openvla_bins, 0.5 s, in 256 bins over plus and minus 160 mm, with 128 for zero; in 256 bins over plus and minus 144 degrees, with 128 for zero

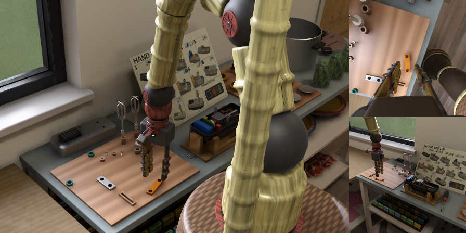R -57 166 1493, -5 84 55, 89 29 -36, 43. Base. Camera 1038, 5 -84 -55

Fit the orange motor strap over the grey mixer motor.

125 153 146 128 128 128 70 128 128 128
